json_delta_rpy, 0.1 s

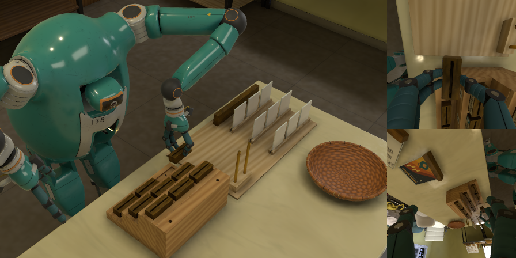R 379 -391 1094, 22 42 -88, -89 45 -1, 126, tips 0 -75 146, 12 74 147, -12 74 147. L 332 145 852, 18 0 -98, 98 -1 18, 27, tips 0 22 145, 12 -22 146, -12 -22 146. Base. Camera 1138 -867 2025, -46 62 -64, 77 63 5

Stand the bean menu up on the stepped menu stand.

{"left": {"position": {"x": -1.1, "y": -16.2, "z": -6.3}, "rotation": {"roll": -0.4, "pitch": -1.5, "yaw": 0.0}, "grip": 0.10}}
